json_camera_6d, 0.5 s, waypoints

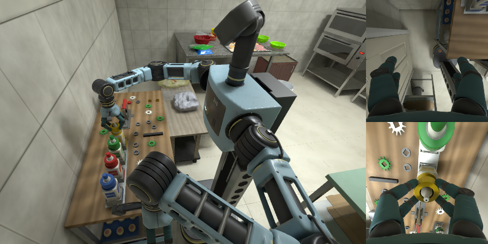R -352 20 862, -5 75 66, -95 18 -26, 30, tips 19 -24 130, 19 23 131, -19 22 130, -19 -24 130. L -63 260 439, -4 75 67, -18 -66 73, 112, tips 19 66 131, 19 -66 131, -19 -66 131, -19 66 131. Base. Camera 1628, 5 -75 -66
{"right": {"position": [-0.352, 0.020, 0.862], "rotation": [0.313, 0.643, -0.699, -0.949, 0.176, -0.263], "gripper": 0.030, "thumb": [0.019, -0.024, 0.130], "index": [0.019, 0.023, 0.131], "middle": [-0.019, 0.022, 0.130], "ring": [-0.019, -0.024, 0.130]}, "left": {"position": [-0.063, 0.260, 0.439], "rotation": [-0.982, 0.090, -0.166, -0.184, -0.660, 0.728], "gripper": 0.112, "thumb": [0.019, 0.066, 0.131], "index": [0.019, -0.066, 0.131], "middle": [-0.019, -0.066, 0.131], "ring": [-0.019, 0.066, 0.131]}, "base": [0.000, 0.000, 0.000]}

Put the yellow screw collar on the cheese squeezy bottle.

{"right": {"position": [-0.351, 0.021, 0.863], "rotation": [-0.816, 0.358, -0.455, -0.577, -0.563, 0.592], "gripper": 0.015, "thumb": [0.018, -0.010, 0.126], "index": [0.021, -0.001, 0.122], "middle": [-0.017, 0.001, 0.122], "ring": [-0.017, 0.000, 0.122]}, "left": {"position": [-0.063, 0.260, 0.439], "rotation": [-0.982, 0.090, -0.166, -0.184, -0.660, 0.729], "gripper": 0.112, "thumb": [0.019, 0.066, 0.131], "index": [0.019, -0.066, 0.131], "middle": [-0.019, -0.066, 0.131], "ring": [-0.019, 0.066, 0.131]}, "base": [0.000, 0.000, 0.000]}
